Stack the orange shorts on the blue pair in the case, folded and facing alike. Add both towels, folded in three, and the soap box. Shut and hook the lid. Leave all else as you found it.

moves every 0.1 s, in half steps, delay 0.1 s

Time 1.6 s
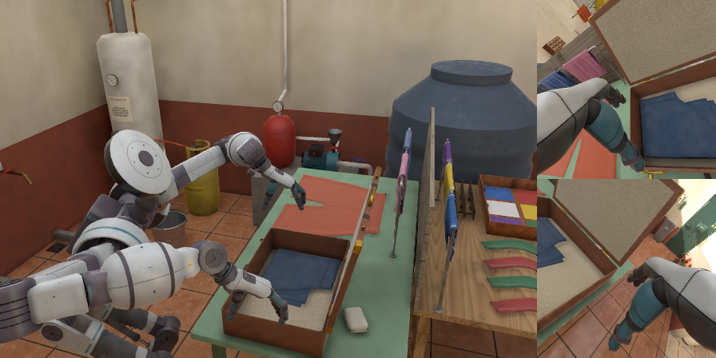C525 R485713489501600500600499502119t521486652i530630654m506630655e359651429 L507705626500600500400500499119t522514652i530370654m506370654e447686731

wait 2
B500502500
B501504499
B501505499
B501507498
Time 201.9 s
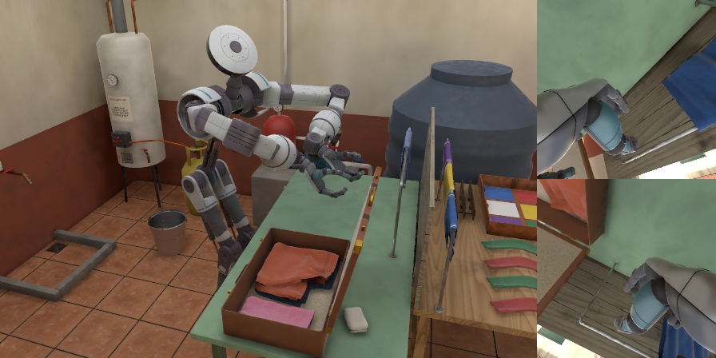C525 R575703688588476458522597490060t521518653i530598655m506598655e480633637 L599703726577476441481403515060t521482653i530402655m506402654e585661864

B480530548
B482527543
B484524539
B487521534
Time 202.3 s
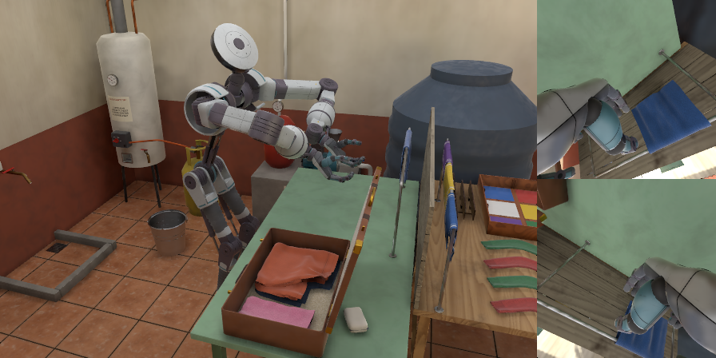C525 R587703723592476470523597492060t521518653i530598655m506598655e498633658 L605703764584476452479403512060t521482653i530402655m506402654e573661897

B489518528
B491515522
B494511517
B496507511
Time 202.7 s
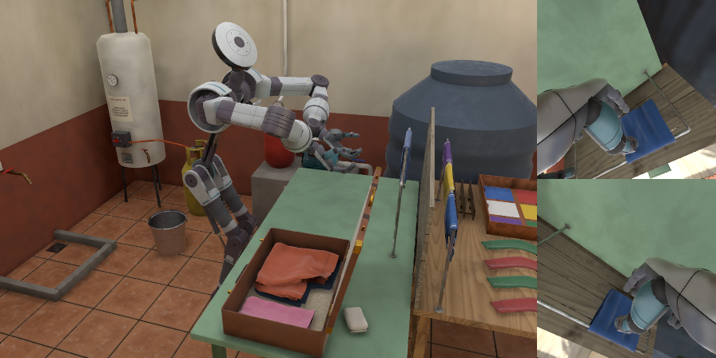C525 R591703742594476477523597494060t521518653i530598655m506598655e505633669 L606703784587476458478403511060t521482653i530402655m506402654e567661911

hold
hold
hold
hold
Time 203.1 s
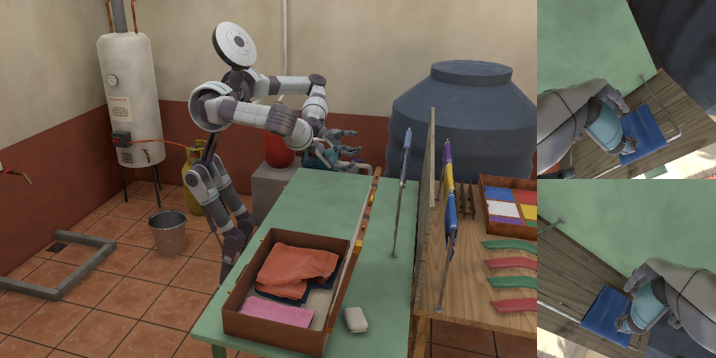C525 R592703746595476479524597495060t521518653i530598655m506598655e508633672 L606703789588476460478403510060t521482653i530402655m506402654e564661916

hold
hold
hold
hold
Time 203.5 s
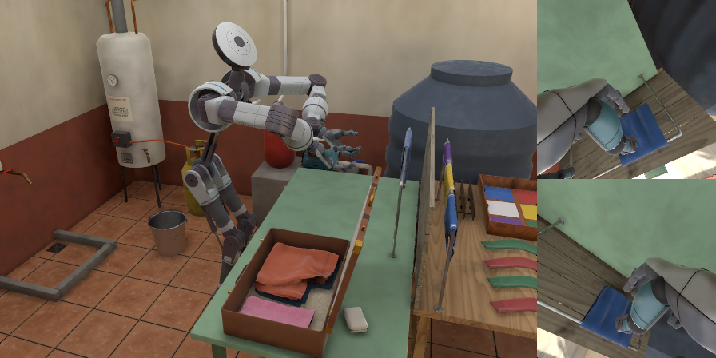C525 R592703746595476479524597495060t521518653i530598655m506598655e508633672 L606703789588476460478403510060t521482653i530402655m506402654e564661916

hold
R509508495499500498500t500503500i500499500m500499500 L511508499499500498500t500498500i500501500
R520516490499500494500t500507500i500497500m500498500 L523518497497500495500t500494500i500503500m500501500
R534528482498498492500t500502500i500499500m500499500e492552489 L537530494495502491500t500498500i500502500
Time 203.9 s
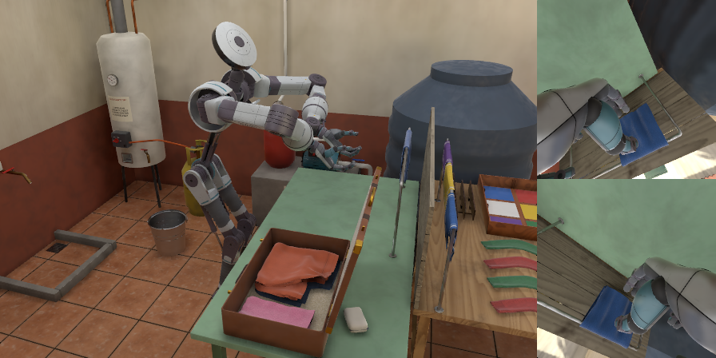C525 R592704746595475479524597495059t521518653i530598655m506598655e508634672 L607704789588475460478403510060t521482653i530402655m506402654e564661916

R544536477499498489500i500499500m500499500e487566484 L547538491494502489500t500498500
R551544471497498486500 L556544491496502488500t500502500m500502500
R554544470496496484500 L562548490495502487500t500501500
R557548470496496484500e502554504 L566550493494502485500
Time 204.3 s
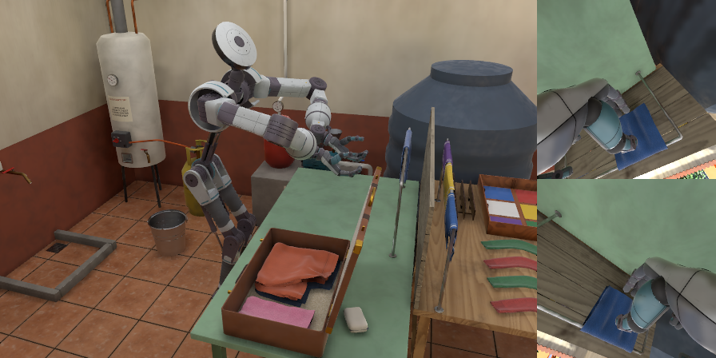C525 R601710741592468480532595494055t521521653i530596655m506596655e507645671 L616710787586468460471405514055t521479653i530404655m506403654e564666914

R558548472496496484500e493572499 L566552493493502486500
R558550472497498486500e495572503 L565550491493504486500
R556548469497498486500e503556510 L564550489494504485500
R552544471495496487500e510542515 L559548492495502487500
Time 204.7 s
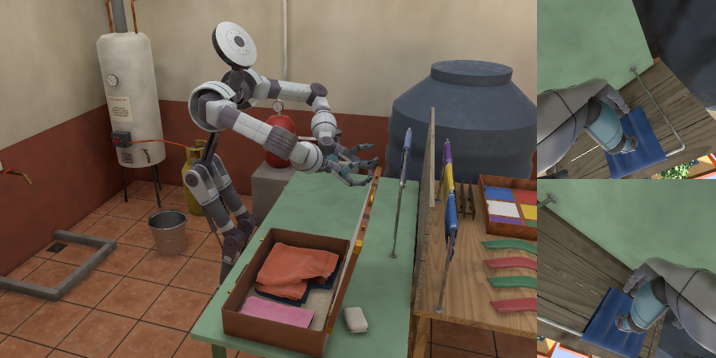C525 R613719735588457482542590492055t521520653i530596655m506596655e507658671 L630720786581457461461410519055t521479653i530404655m506404654e565674909

R548540475496496488500e511534517 L554542495494502489500
R537530481497498490500 L543530496496502493500
R527520486499498494500 L530522498497500495500
R512512494 L514514497
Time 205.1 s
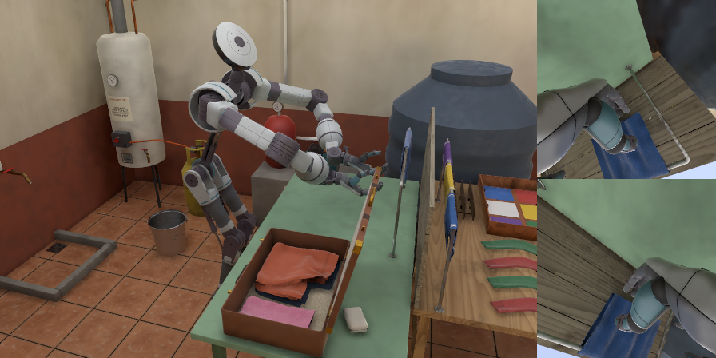C525 R624727730584447484552585490055t521520653i530596655m506596655e509667675 L642729784576448462453415523055t521479653i530404655m506404654e565682903

L504504500
R500498500500500500500
R500500500
R503502501
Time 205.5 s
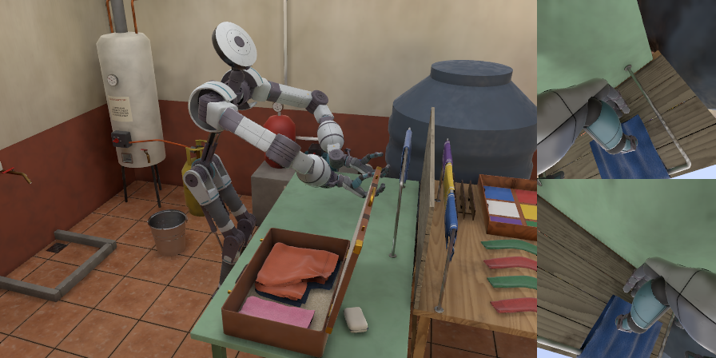C525 R624728729583447485552585491055t521520653i530596655m506596655e509667675 L643730784576447463453415524055t521479653i530404655m506404654e565683903

R511500499 L507500496499500498500
R518500500499502498500 L511500492
R530500500498502496500 L518502486498498496500e509502478
R538500500499504494500 L525502483498496496500
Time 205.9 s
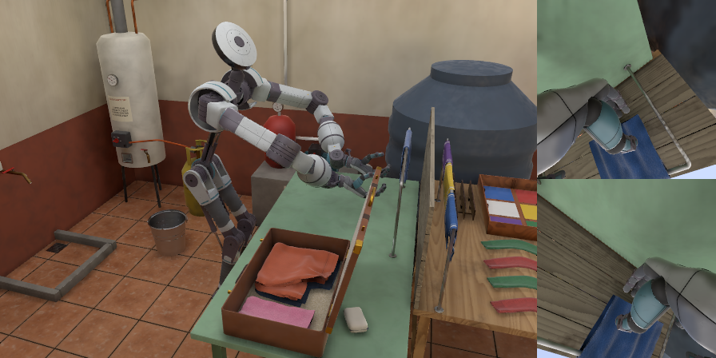C525 R626728729583447484553585490055t521520653i530596655m506596655e510668676 L644730783576446463452416524055t521479653i530404655m506404654e565683902

R549500499499504494500e526510532 L529502478499496494500
R551502498499504494500e527510535 L534504478499496494500
R554500499497504495500 L534504478497496495500
R551502498498504496500 L532504479497496495500
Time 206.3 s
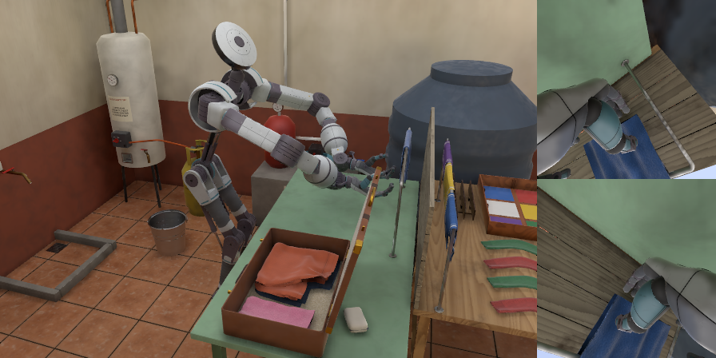C525 R636728729580442483556582488055t521520653i530596655m506596655e515670682 L650730779574443465448418524055t521479653i530404655m506404654e567685894

R549498499500504496500 L527502479497496495500
R543498500500504496500 L527502482498496496500
R534500500 L521502484499496498500
R525500500499502498500 L515500490499498498500
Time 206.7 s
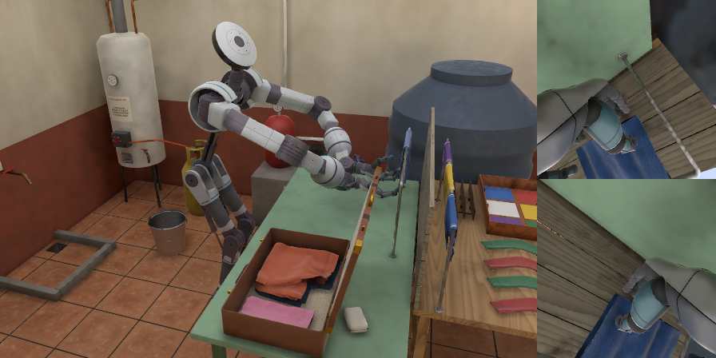C525 R646727729577439481559579485055t521520653i530596655m506596655e519673689 L656731775573439469444421524055t521479653i530404655m506404654e568688887

L506500495
hold
hold
R500500500
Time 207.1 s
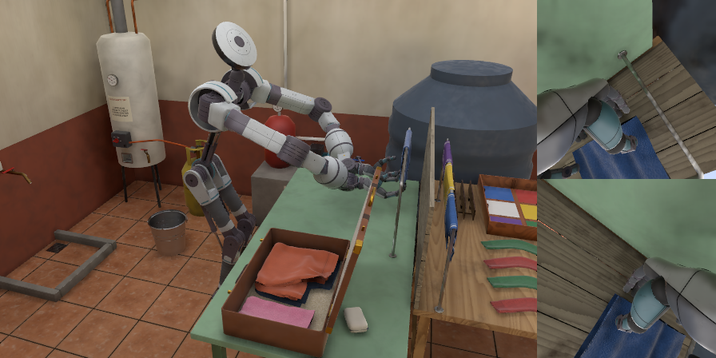C525 R649728729576438480560579485055t521520653i530596655m506596655e521675692 L658731773573438470443421524055t521479653i530404655m506404654e568689885

R500500500 L502500499
R496498500 L506496499
R492492502e500488496 L510492497
R491488500 L510488497
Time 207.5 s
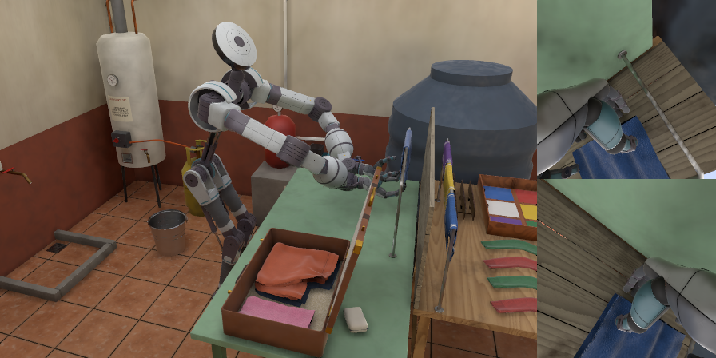C525 R649727729576439480560579485055t521520653i530596655m506596655e521675691 L658731773573439469443421524055t521479653i530404655m506404654e568688884

R494486501 L505486497
R496490500 L504486498
R500488500 L502486499
R502486499 L501484502
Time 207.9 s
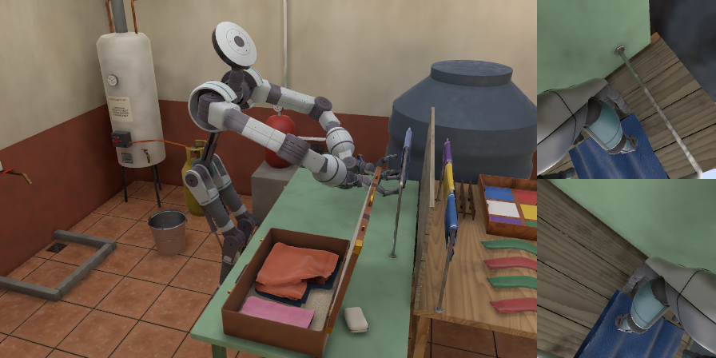C525 R647725729576439480559579485055t521520653i530596655m506596655e520672690 L660728773573439469443421524055t521479653i530404655m506404654e569687884

R500484500 L501484502e506486503
R500484500 L500484500
R501484502 L499484498
hold
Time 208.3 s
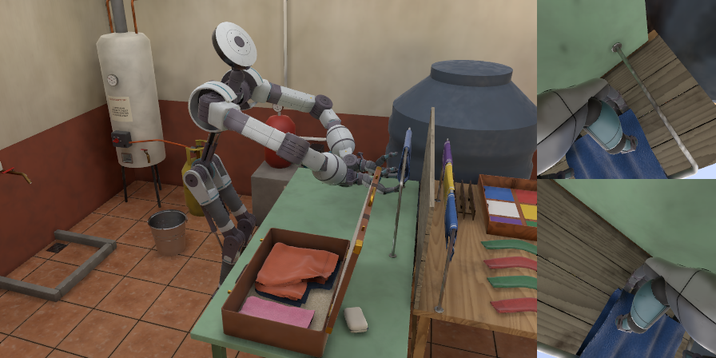C525 R647722729576439480559579485055t521520653i530596655m506596655e520670689 L660724773573439469443421523055t521479653i530404655m506404654e570684886

L500496500
hold
R500500500
hold
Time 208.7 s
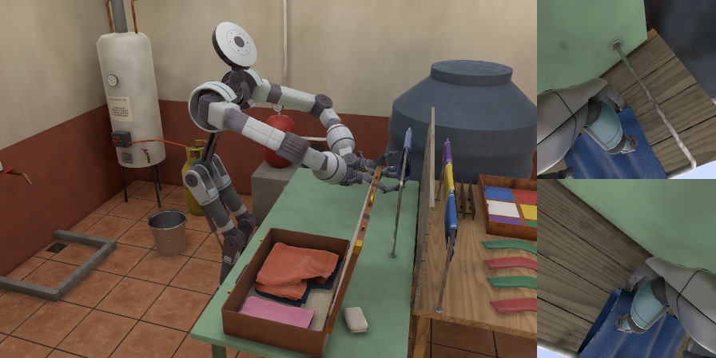C525 R647721729576439480560579485055t521520653i530596655m506596655e520670689 L660723773573439469443421523055t521479653i530404655m506404654e570684886

hold
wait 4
R500504500 L500492500
R500508500 L500486500
R500512500 L500482500
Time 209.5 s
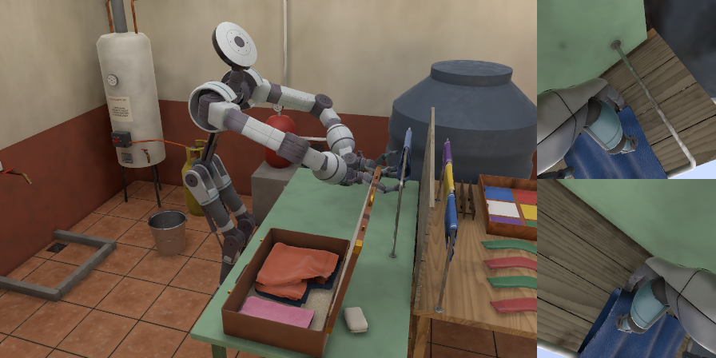C525 R647721729576439480560579485055t521520653i530596655m506596655e520670689 L660722773573439469443421523055t521479653i530404655m506404654e570684886

R502512499 L498484501
R502510499 L496484502
R500510500 L493486504
R500510500 L488492504
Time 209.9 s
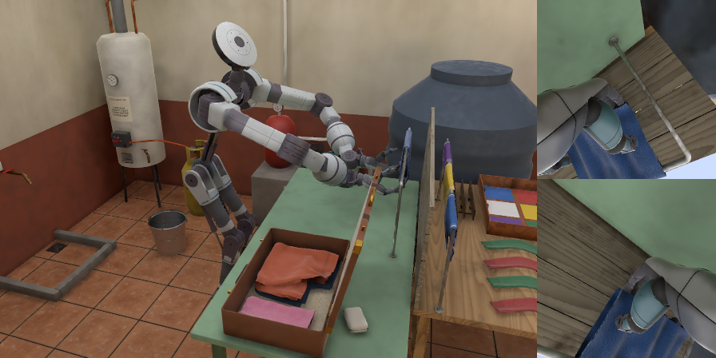C525 R647724729576438480560579485055t521520653i530596655m506596655e520672689 L659719773573439469443421524055t521479653i530404655m506404654e570682888

R500512500e504502507 L485498506
R500510500 L485500506
R500510500 L485498506
R502512499 L482500505
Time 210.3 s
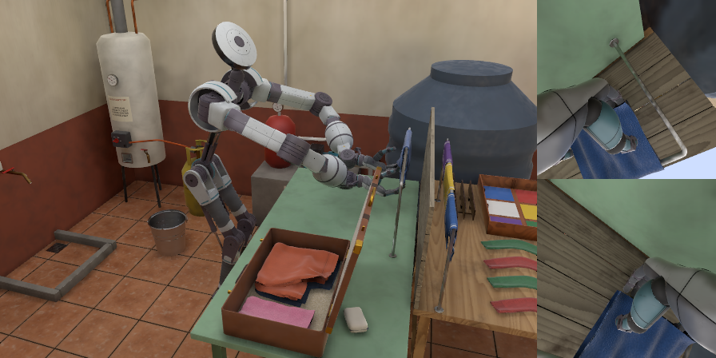C525 R648725729576438481560579485055t521520653i530596655m506596655e521672690 L656718774573439469443421523055t521479653i530404655m506404654e570682889

R502512499 L484498504
L490498503
hold
hold
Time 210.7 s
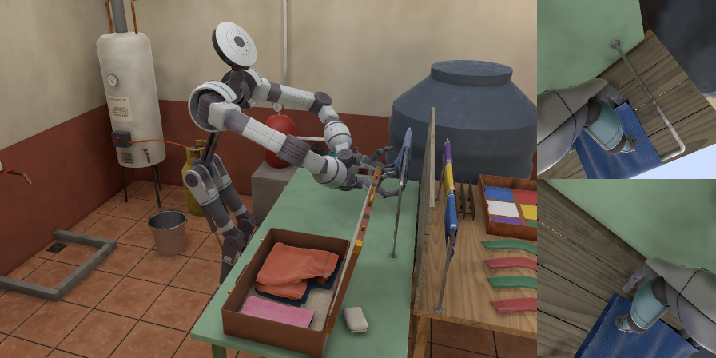C525 R648727729576438480560579485055t521520653i530596655m506596655e521674691 L653718775573439469443421523055t521479653i530404655m506404654e569682891

hold
L500502500
hold
hold
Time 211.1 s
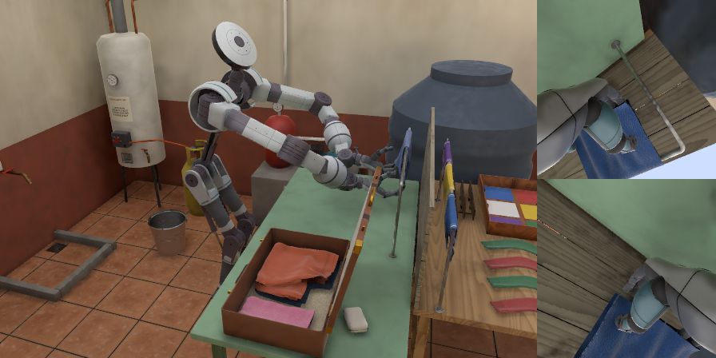C525 R648727729576438480560579485055t521520653i530596655m506596655e521674691 L654718775573439469443421524055t521479653i530404655m506404654e569682891

hold
hold
hold
L502502499i500501500
L502504499t500496500i500505500m500504500
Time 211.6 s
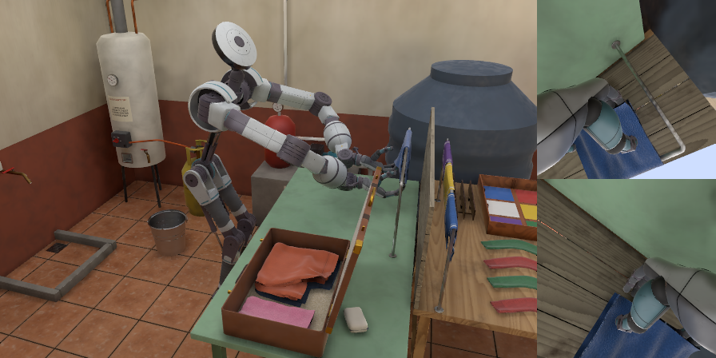C525 R648727729576438480560579485055t521520653i530596655m506596655e521674691 L654718775573439469443421524055t521479653i530404655m506404654e569682891

L502506499t500495500i500506500m500505500
L502506499i500506500m500505500
L504506498t500496500i500506500m500505500
Lt500496500i500506500m500505500
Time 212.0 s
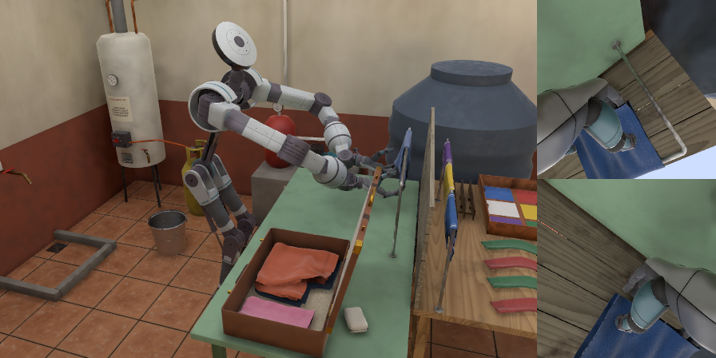C525 R648727729576438480560579485055t521520653i530596655m506596655e521674691 L654719775573439469443421524045t521475653i530410655m506409654e569683890

L502504499t500496500i500506500m500505500
L502506499t500496500i500506500m500505500
L502506499t500496500i500506500m500505500
L504506498t500495500i500506500m500505500e503498494
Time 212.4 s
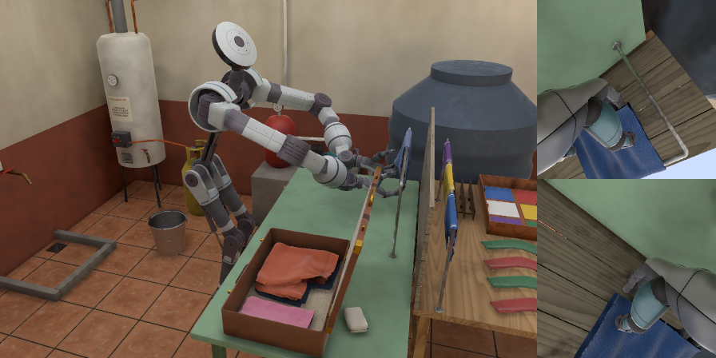C525 R648727729576438480560579485055t521520653i530596655m506596655e521674691 L654720774573439469443421523034t521471653i530418655m506416654e569683890

L504506498t500495500i500506500m500505500e503496494
L502506499t500495500i500506500m500505500
L503504501t500495500i500507500m500505500
L503506501t500495500i500507500m500505500
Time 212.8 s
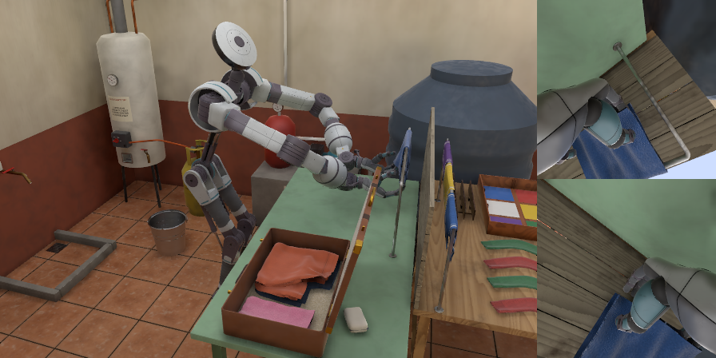C525 R648727729576438480560579485055t521520653i530596655m506596655e521674691 L655722774573439469443421524021t522465653i530425655m506422654e570683889

L502506499t500495500i500507499m500505500
L502506499t500495500i500507499m500505500
L504504500t500495500i500506500m500505500
L504504500t500495500i500505500m500505500
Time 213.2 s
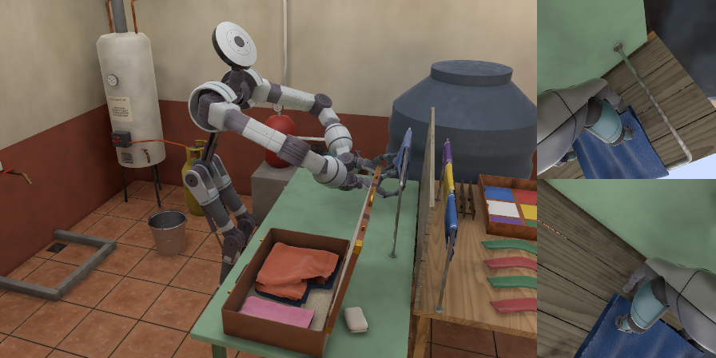C525 R648727729576439480560579485055t521520653i530596655m506596655e521674691 L655723774573439469443421524008t522459653i530434655m506428654e569684888

L502506499t500494500i500505499m500505500
L502506499t500494500m500505500
Lt499493499m500505500
Lt500498499i500502499m500505500
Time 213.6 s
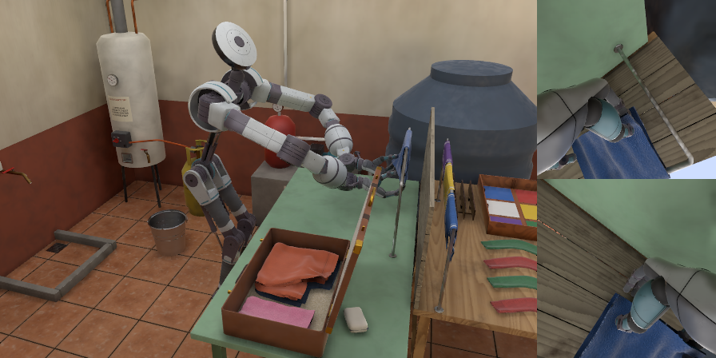C525 R648727729576438480560579485055t521520653i530596655m506596655e521674691 L656724774573439469443421524000t522455654i530435655m506435655e569685888

Lt500495499m500501500
Lt501484495i499510496m500503497
Lt502473491i498517493m500506496
L498502501t503466486i498523490m501509495
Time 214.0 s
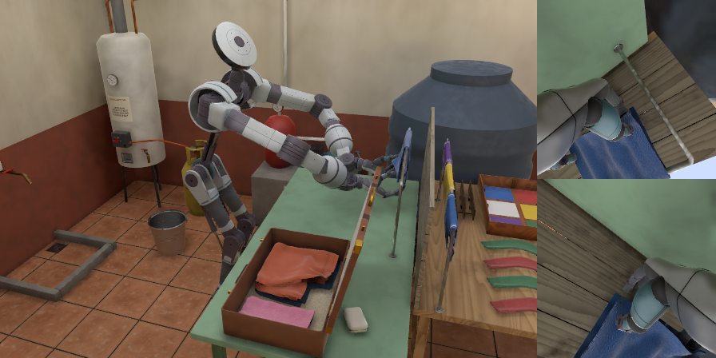C525 R648727729576438480560579485055t521520653i530596655m506596655e521674691 L656724774573439469443421524000t522453654i530435655m506437654e569685888

L497506499
L494510501501500502500
L492512502502500504500
L490516503503500505500
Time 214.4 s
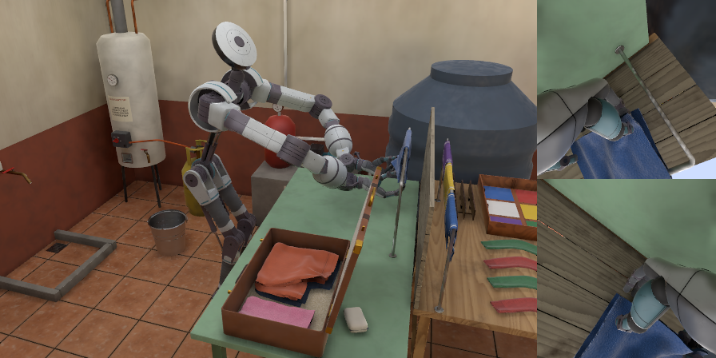C525 R648727729576439480560579485055t521520653i530596655m506596655e521674691 L655725774573439469444421523000t522453654i530435655m507436654e569685888

L489518501501500506500m500509495
L488520502
L488520504502500504500
L490520503503500505500i498523490
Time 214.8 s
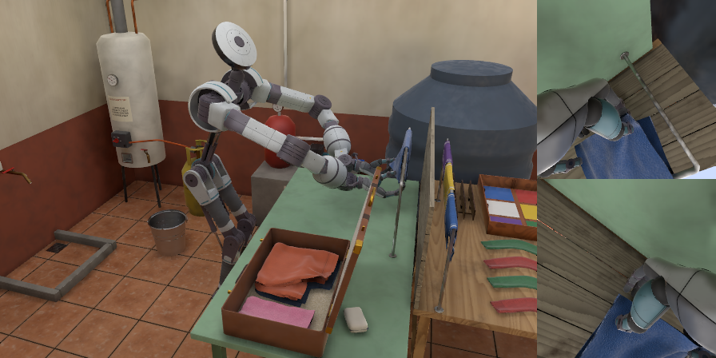C525 R648727729576438480560579485055t521520653i530596655m506596655e521674691 L653729774575442469447419523000t522452654i530435655m506437654e569686888

L490518503503500505500
L492516502502500504500
L494512501502500504500
L496506500
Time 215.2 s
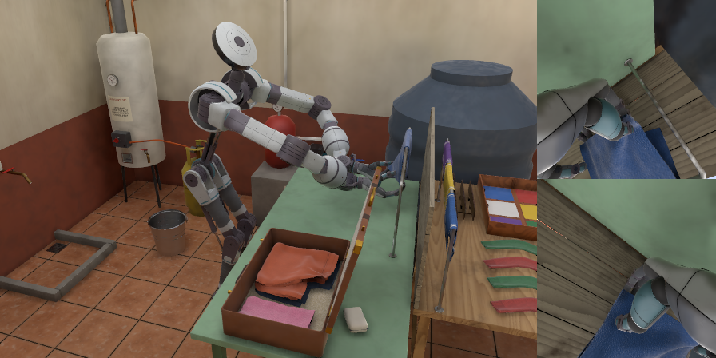C525 R648727729576438480560579485055t521520653i530596655m506596655e521674691 L651733775577445468449416521000t522453654i530436655m506437654e568687889

hold
hold
hold
R500494500
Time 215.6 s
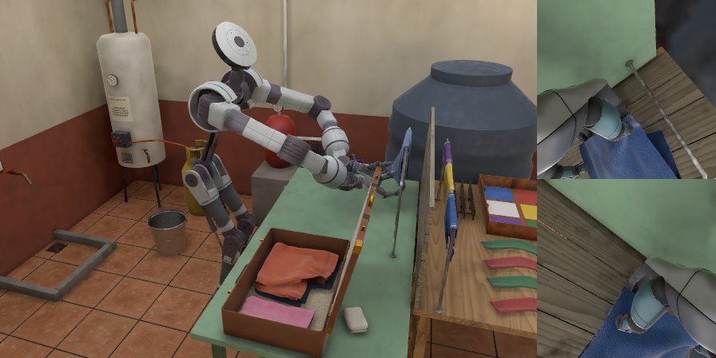C525 R648727729576438480560579485055t521520653i530596655m506596655e521674691 L651733775577446468450416521000t522453654i530436655m506437654e568687889

R500486500
R499480498
R499482498
R496486500
